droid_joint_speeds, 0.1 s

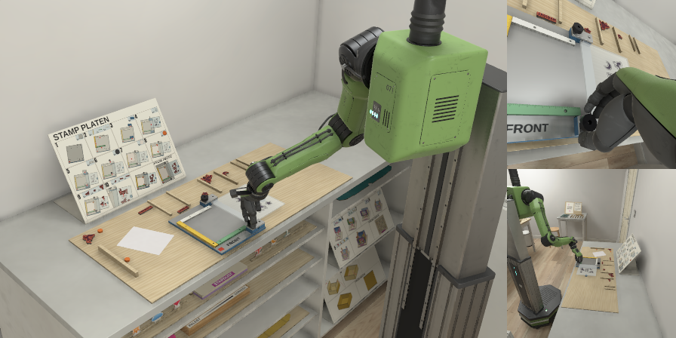R joints -23 32 97 -84 105, 244 -431 53, -6 10 -99, -11 -99 -10, 30, tips 15 25 124, 24 70 125, 6 70 125, -10 41 64. Torso joints 899. Base. Camera 803 946 1067, -33 -81 -49, -93 37 2

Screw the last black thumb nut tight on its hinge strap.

[-0.74, 0.44, 0.11, 1.83, -0.85, 0.70, 0.000, 0.000, 0.000, 0.000, 0.000, 0.000, 0.000, 0.000, 0.000, 0.000, 0.000, 0.000, 0.000, 0.000, 0.000, 0.00]
